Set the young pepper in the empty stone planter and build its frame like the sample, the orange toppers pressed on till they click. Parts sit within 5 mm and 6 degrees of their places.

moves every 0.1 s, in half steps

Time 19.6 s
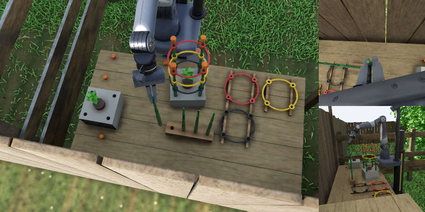C571 R472746328508580440401500486006e480678445

R392478506498520501500
R393482508498520501500
R392484511500520500500
R391486509501520502500
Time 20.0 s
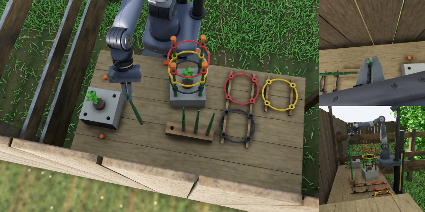C571 R449742330500580439400500501006e477678444

R392488511501520502500
R393490513500520500500
R391490514500520500500
R393490515498518501500
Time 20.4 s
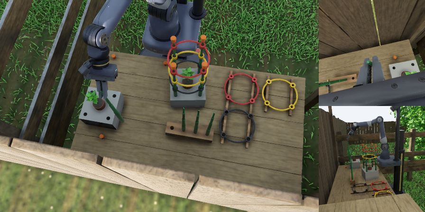C571 R425740332491580440401500515006e473679440

R394492516498518501500
R393494519501518502500
R394494521501518502500
R395496523498520501500
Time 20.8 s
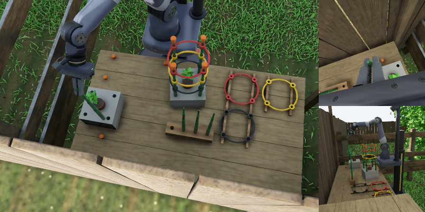C571 R402739336483580442404500528006e466681436

R395500529498520501500
R401506533500518500500
R413514535500516500500
R431520531501514502500
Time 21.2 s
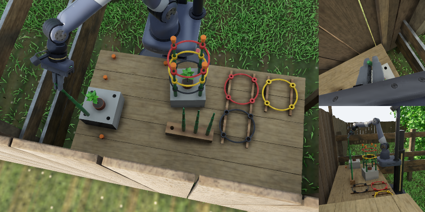C571 R381742342476579444408500540006e458683433

R454524524501510502500
R473520513500506500500
R490510507
hold
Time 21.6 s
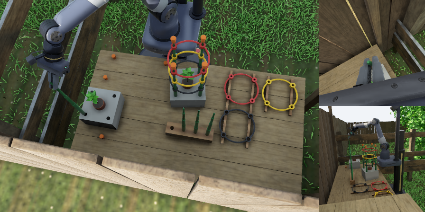C571 R376745345473579445410500544006e455684433

hold
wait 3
R502498499
hold
hold
